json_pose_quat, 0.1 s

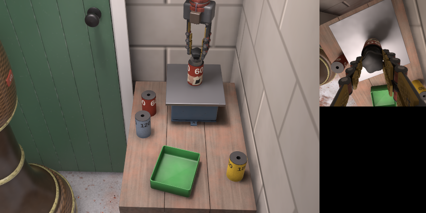R 843 34 268, 1 0 -100, 89 -46 1, 39. Camera 641 -971 976, 5 72 -69, 100 -8 -1
{"arm": {"position": [0.843, 0.034, 0.268], "rotation": [0.004, 0.853, 0.522, 0.003], "gripper": 0.039}}

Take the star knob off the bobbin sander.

{"arm": {"position": [0.842, 0.034, 0.267], "rotation": [0.003, 0.846, 0.533, 0.002], "gripper": 0.027}}
